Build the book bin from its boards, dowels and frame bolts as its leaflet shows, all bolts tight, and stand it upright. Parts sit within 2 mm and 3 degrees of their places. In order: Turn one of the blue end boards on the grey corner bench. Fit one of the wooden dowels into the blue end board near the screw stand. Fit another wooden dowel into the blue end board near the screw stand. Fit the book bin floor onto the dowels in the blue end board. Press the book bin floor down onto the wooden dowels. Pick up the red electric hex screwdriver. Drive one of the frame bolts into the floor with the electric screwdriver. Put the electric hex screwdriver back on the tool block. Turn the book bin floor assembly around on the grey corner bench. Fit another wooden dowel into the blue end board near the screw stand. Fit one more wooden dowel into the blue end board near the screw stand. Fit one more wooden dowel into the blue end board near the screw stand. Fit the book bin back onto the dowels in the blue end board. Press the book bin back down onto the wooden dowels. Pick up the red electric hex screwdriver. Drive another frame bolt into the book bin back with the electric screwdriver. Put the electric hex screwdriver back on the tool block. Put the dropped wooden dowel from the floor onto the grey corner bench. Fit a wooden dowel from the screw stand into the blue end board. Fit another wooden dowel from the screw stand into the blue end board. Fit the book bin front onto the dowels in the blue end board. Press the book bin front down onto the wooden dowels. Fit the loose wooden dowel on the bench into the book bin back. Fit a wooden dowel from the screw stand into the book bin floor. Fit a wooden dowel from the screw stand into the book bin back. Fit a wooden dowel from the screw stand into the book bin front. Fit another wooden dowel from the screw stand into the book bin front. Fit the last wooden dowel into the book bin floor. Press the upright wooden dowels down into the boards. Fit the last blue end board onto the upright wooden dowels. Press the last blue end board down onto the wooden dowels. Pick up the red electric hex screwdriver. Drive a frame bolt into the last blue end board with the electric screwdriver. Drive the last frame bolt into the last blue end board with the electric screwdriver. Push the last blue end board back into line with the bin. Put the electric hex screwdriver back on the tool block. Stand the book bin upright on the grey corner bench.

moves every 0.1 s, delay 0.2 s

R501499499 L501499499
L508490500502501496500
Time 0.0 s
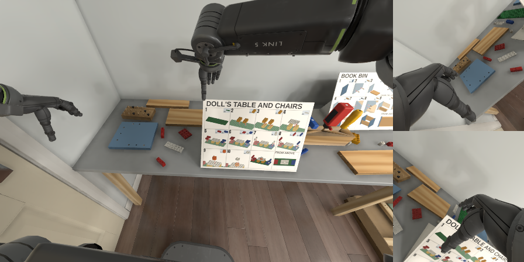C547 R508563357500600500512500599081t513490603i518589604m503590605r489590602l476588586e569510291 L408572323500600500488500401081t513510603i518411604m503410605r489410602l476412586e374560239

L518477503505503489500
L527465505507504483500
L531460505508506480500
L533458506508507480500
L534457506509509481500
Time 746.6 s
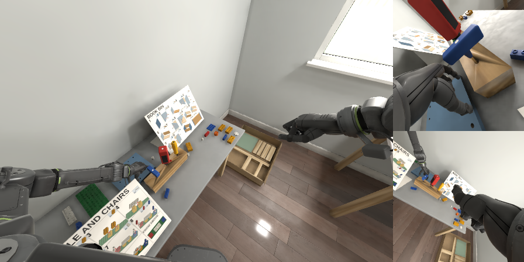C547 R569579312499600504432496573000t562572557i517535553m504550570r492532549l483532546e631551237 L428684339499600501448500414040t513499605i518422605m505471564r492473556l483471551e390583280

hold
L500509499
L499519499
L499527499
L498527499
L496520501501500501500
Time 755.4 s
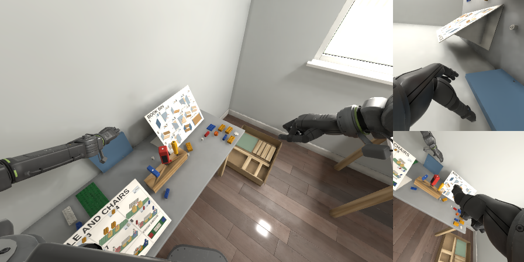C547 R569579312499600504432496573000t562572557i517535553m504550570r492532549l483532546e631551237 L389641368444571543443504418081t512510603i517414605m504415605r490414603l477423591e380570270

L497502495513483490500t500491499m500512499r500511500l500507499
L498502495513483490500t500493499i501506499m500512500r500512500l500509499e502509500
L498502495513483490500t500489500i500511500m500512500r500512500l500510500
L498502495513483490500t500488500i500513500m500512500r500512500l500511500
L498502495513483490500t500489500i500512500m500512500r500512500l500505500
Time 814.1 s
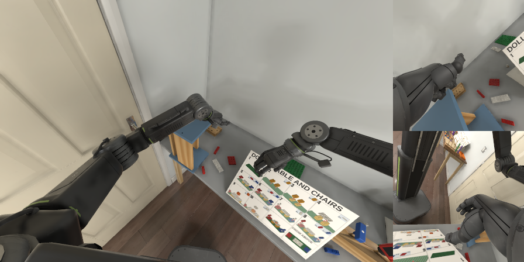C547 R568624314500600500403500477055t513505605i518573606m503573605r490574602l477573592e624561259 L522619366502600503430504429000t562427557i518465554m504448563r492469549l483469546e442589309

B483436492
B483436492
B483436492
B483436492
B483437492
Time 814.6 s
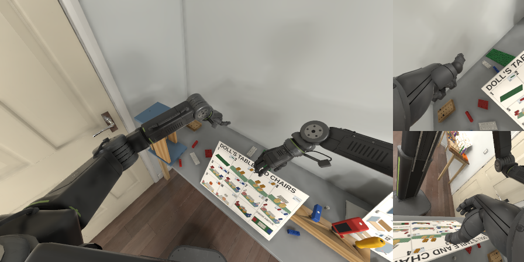C547 R568624314500600500403500477055t513505605i518573606m503573605r490574602l477573592e627561258 L522619366502600503430504429000t562427557i518465554m504448563r492469549l483469546e445589308

B483439492
B484442493
B485444493
B486447493
B486450494
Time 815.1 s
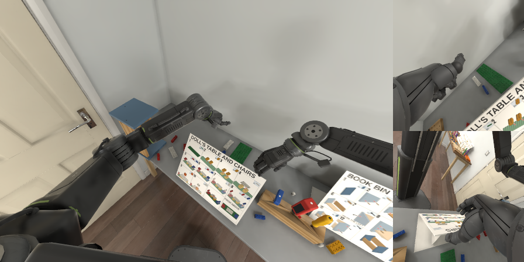C547 R568624314500600500403500477055t513505605i518573606m503573605r490574602l477573592e623561260 L522619367502600503430504429000t562427557i518465554m504448563r492469549l483469546e441589309

B487453494
B489457495
B490462495
B491467496
B493472496
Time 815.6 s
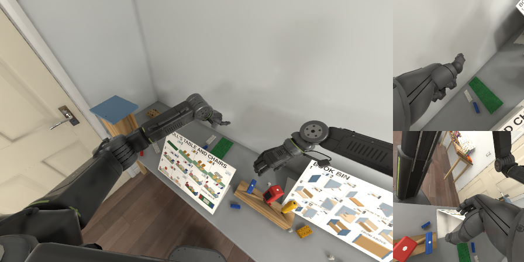C547 R568624314500600500403500477055t513505605i518573606m503573605r490574602l477573592e623561260 L522619367502600504430504429000t562427557i518465554m504448563r492469549l483469546e441589309

B494477497
B495482498
B497488499
B498494499
hold
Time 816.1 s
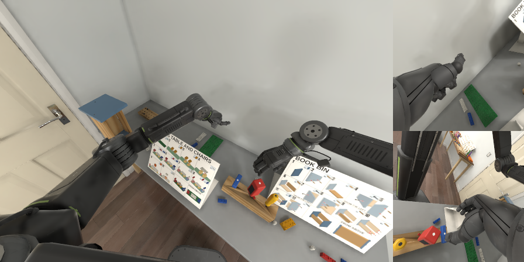C547 R567624314500600500403500477055t513505605i518573606m503573605r490574602l477573592e623561260 L521619367502600503430504429000t562427557i518465554m504448563r492469549l483469546e441589309

hold
hold
hold
hold
hold
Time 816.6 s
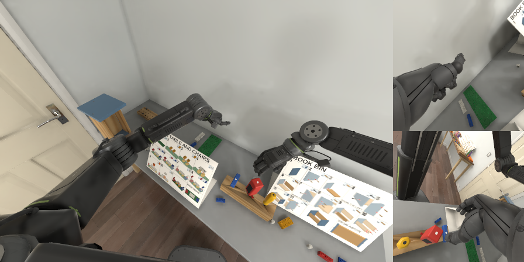C547 R568624314500600500403500477055t513505605i518573606m503573605r490574602l477573592e624561260 L522619367502600503430504429000t562427557i518465554m504448563r492469549l483469546e442589309

hold
hold
hold
R499516499t500496500i500504500m500504500r500504500l500506498 L496500483501504499500
R500533499 L495502467502507497500
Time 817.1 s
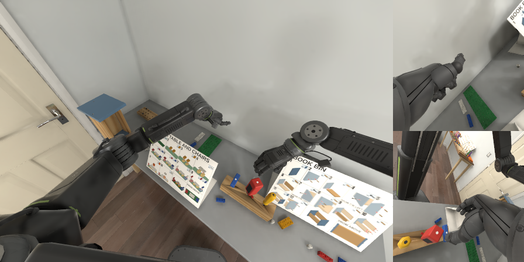C547 R568624314500600500403500477055t513505605i518573606m503573605r490574602l477573592e624561260 L522619367502600503430504429000t562427557i518465554m504448563r492469549l483469546e442589309

R500545498 L493503455502510496500
R500547498 L492503452502510496500
R500545498 L491503452502511496500
R500543499e491516511 L491504452502511496500
R500540499 L492504452501511496500
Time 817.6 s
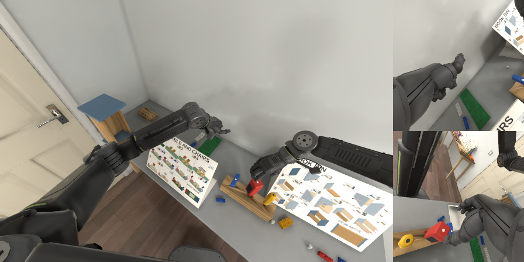C547 R568638314500600500403500477063t513502605i518577606m503577605r490578602l477579590e622566262 L520620354506600506424509436000t562427557i518465554m504448563r492469549l483469546e433594305

R499536499 L492504452501511496500
R499532499 L492504452501511496500
R499529499501499500500 L492504452502511496500
R500528499 L492504451502511496500
R499525498 L492504454502510496500
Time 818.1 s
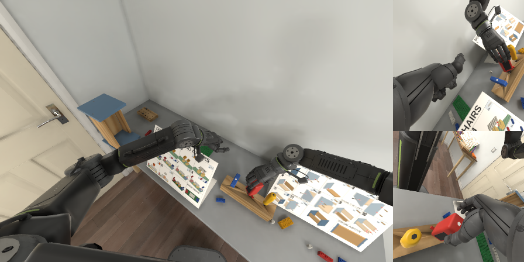C547 R569655314500600499403500477063t513501605i518577606m503577605r490578602l477579590e618573266 L518622334513599508415515449000t562427557i518465554m504448563r492469549l483469546e422599297

R499517498 L494503467501507497500
R499508499
L499500494
L500500498499501500500
hold
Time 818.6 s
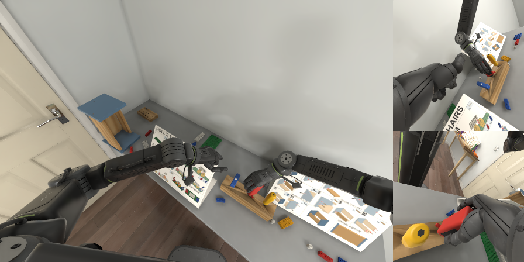C547 R569665314500600500403500476063t513501605i518577606m503577605r490578602l477579590e616579267 L516623318519598509411521461000t562427557i518465554m504448563r492469549l483469546e415601290

hold
hold
hold
Rt500504500i500496500m500495500r500494500l500496502 L499499499
hold
Rt500504500m500495500r500494500l500496501
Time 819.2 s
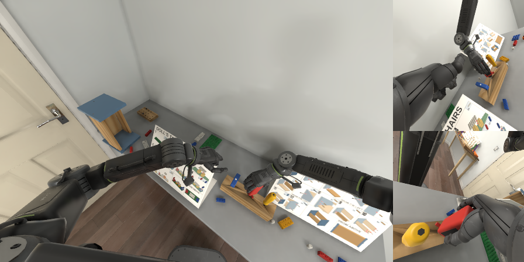C547 R569665314500600500403500476063t513501605i518577606m503577605r490578602l477579590e616579267 L516623318519598508410521461000t562427557i518465554m504448563r492469549l483469546e415601290

Rt500504500i500497500m500495500r500495500l500494500
Rt499504500i500496500m500495500r500495500l500495500
Rt499504500m500495500r500495500l500495500
Rt500504500i500496500m500495500r500495500l500495500
Rt500504500i500496500m500494500r500495500l500495500
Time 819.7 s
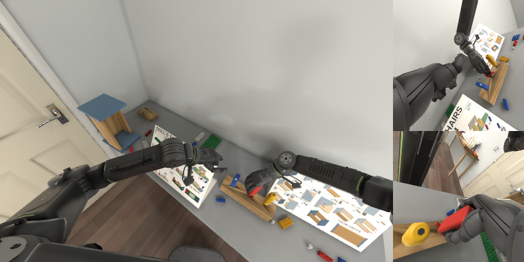C547 R569665314500600500403500476051t513507605i517572606m503569606r490569602l477571592e616579267 L516623318519598508410521461000t562427557i518465554m504448563r492469549l483469546e415601290

Rt500504500i500496500m500494500r500495500l500495500
Rt500504500i500495500m500494500r500495500l500495500
Rt500499500i500495500m500500499r500501500l500495500
Ri500494500r500501500l500495500
Ri500494500l500495500
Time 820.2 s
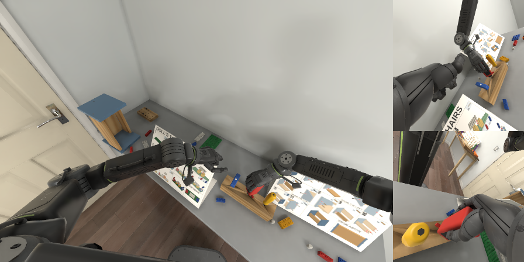C547 R569665314500600500403500476041t513511605i517566606m503563606r490563602l477564592e616579267 L516623318519598508410521461000t562427557i518465554m504448563r492469549l483469546e415601290

Rt500509499i500496499m500497500r500499500l500498500
Rt502526495i500488497m500492499r500497500
Rt504540487i500481494m500489497r500495499
Rt505542484i499478493m501488496r500495499
Rt504542483i499475492m501485496r500494499l500499500
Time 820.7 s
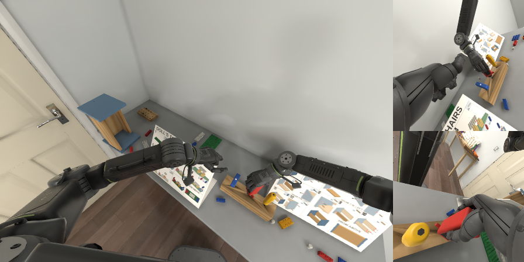C547 R569665314500600500403500476038t512512605i518562606m503562605r489563602l477558592e616579267 L516623318519598508410521461000t562427557i518465554m504448563r492469549l483469546e415601290

Rl500497500
hold
Rm500485495
hold
hold
hold
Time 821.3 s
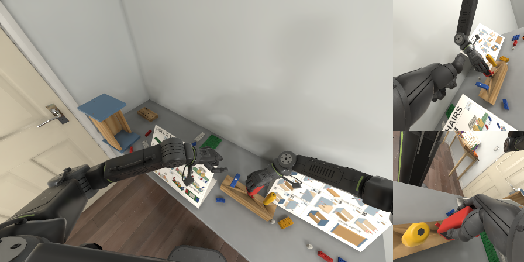C547 R569665314500600500403500476036t514514605i518562606m503562606r489562602l477556592e616579267 L516623318519598508410521461000t562427557i518465554m504448563r492469549l483469546e415601290

R500499499
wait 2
R500486499
R500472499
R500460499e511478494
R499457498e510477495
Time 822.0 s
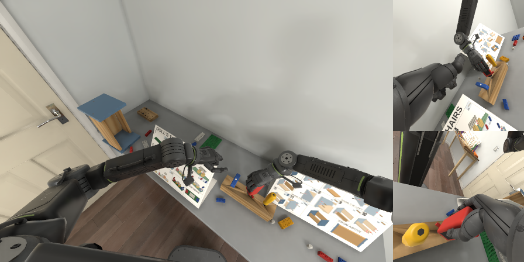C547 R569663314500600500403500476036t514514605i518562606m503562606r489562602l477556592e616578267 L516623318519598508410521461000t562427557i518465554m504448563r492469549l483469546e415601290

R499457499
R498460499t501542483i499474491r501494499
R498472499
R499485499
hold
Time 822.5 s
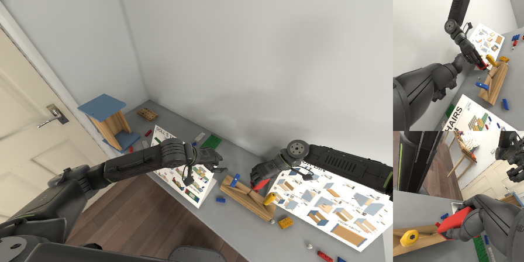C547 R569646314500600501403500476035t514514605i517562606m502562606r489561602l477556592e621570264 L516623318519598508410521461000t562427557i518465554m504448563r492469549l483469546e415601290

hold
hold
Ri502493500m502494500r500493500
Rm502490499r501489499
Rt501541483i502491499m502487498r501488499l501500500
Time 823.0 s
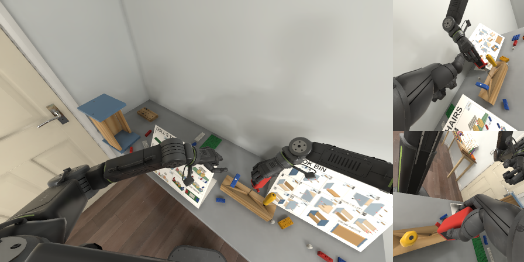C547 R569644314500600500403500476035t514514605i516562606m502562606r489561602l476556592e621568263 L516623318519598508410521461000t562427557i518465554m504448563r492469549l483469546e415601290

Rt500537484i501487498m502483495r501485497
hold
Ri501488499l501500500
hold
hold
hold
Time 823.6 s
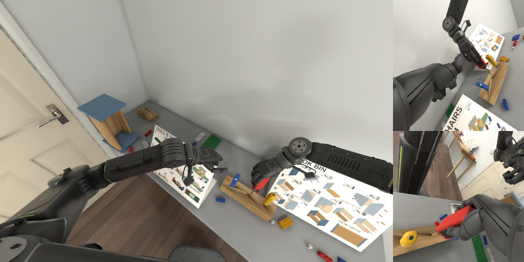C547 R569644314500600500403500476036t515517605i519566607m505565607r489563604l477556592e621568263 L516623318519598508410521461000t562427557i518465554m504448563r492469549l483469546e415601290

R501488511504506500500
R504477522509512501500
R508470529512516501500
R511468529512518502500
R513469527511519502500
R514469524510519502500
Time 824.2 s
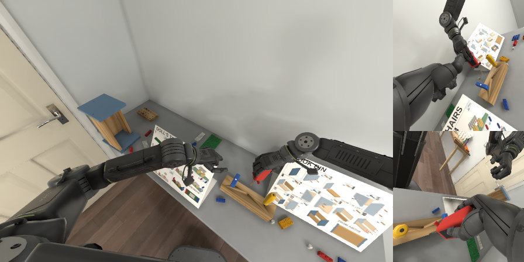C547 R571637322500600510401501490036t515517605i519566607m505565607r489563604l477556592e623566261 L516623318519598508410521461000t562427557i518465554m504448563r492469549l483469546e415601290

R516471521509520502500
R517472519508520502500
R518475516506520502500e505489490
R519477514504521502500
R519480511503521502500
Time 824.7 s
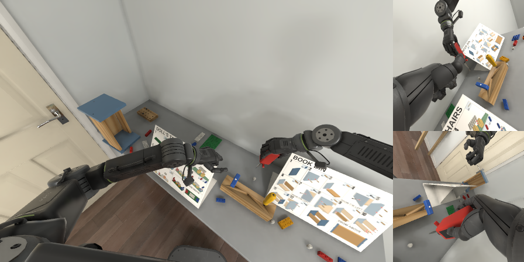C547 R578625333502597523402497519036t515517605i519566607m505564607r489563604l477556592e626562255 L516623318519598508410521461000t562427557i518465554m504448563r492469549l483469546e415601290

R519482508502522503500
R518486506500521503500
R517489504499521503500
R515492503497521503500
R514494503497521503500
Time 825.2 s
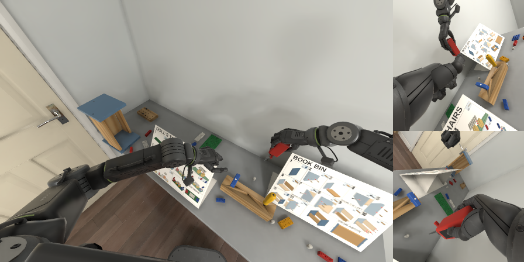C547 R587618338505597524413493549036t515517605i519566607m505564607r489563604l477556592e628559250 L516623318519598508410521461000t562427557i518465554m504448563r492469549l483469546e415601290

R512497502496521503500
R511499502495521503500
R509501502494521503500
R507502503494520503500
R504503504495520503500
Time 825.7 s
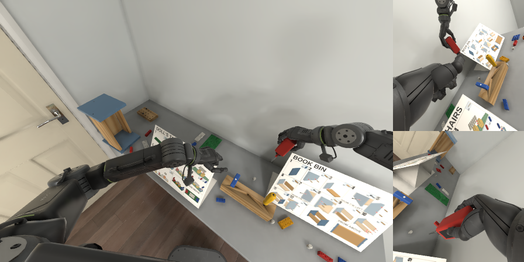C547 R593617339507599515434493575036t515517605i519566607m505564607r489563604l477556592e628557247 L516623318519598508410521461000t562427557i518465554m504448563r492469549l483469546e414601290

R503503506495521503500e498497509
R501503507495521502500e497496512
R499502509496521502500
R496501512497521501500
R494500514498522501500
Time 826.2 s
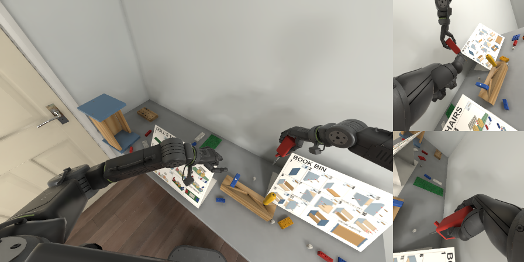C547 R596619342505600505460498592036t515517605i519566607m505564607r489563604l477556592e628556250 L516623318519598508410520461000t562427557i518465554m504448563r492469549l483469546e414601290

R492498517499522501500
R491496518501521501500
R492495513501514500500
hold
hold
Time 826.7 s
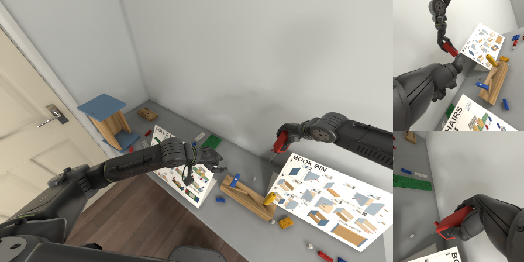C547 R594619349504600501491500600036t515517605i519566607m505564607r489563604l477556592e625557258 L516623318519598508410520461000t562427557i518465554m504448563r492469549l483469546e415601290

hold
hold
hold
hold
R497498499
hold
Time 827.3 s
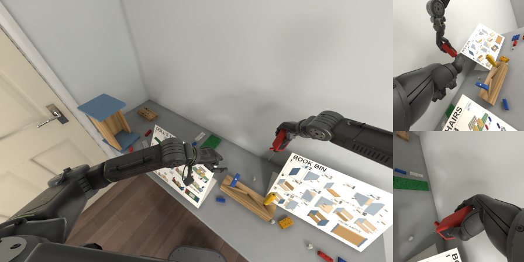C547 R593619350504600501494499600036t515517605i519566607m505564607r489563604l477556592e624557260 L516623318519598508410521461000t562427557i518465554m504448563r492469549l483469546e414601290

hold
hold
hold
R499498499 B504505504
B510513511
B517523519
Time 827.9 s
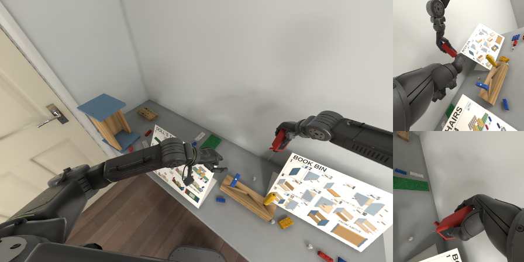C547 R593619350504600501494499600036t515517605i519566607m505564607r489563604l477556592e624557260 L516623318519598508410521461000t562427557i518465554m504448563r492469549l483469546e415601290

B523532526
B528540533
B532546538
B535550541
B537553543
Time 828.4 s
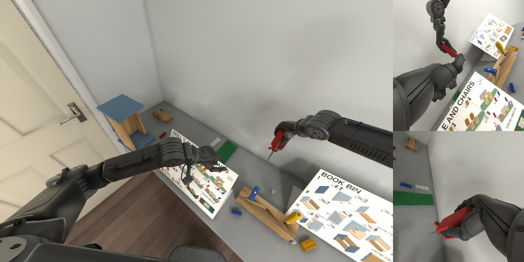C547 R592619350504600501494499600036t515517605i519566607m505564607r489563604l477556592e626557257 L515623319519598508410520461000t562427557i518465554m504448563r492469549l483469546e416601289

B537553543
B536552542
B534549540
B531544537
B526537531
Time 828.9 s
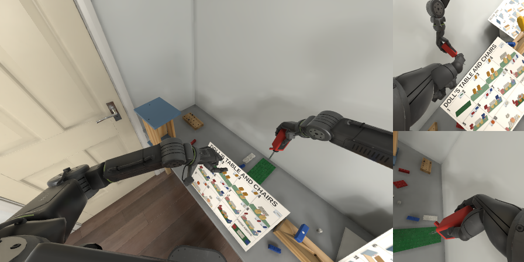C547 R593619349504600501494499600036t515517605i519566607m505564607r489563604l477556592e627557255 L516623318519598508410520461000t562427557i518465554m504448563r492469549l483469546e418601289

B521529524
B515521517
B508511509
B504504504
B508503506
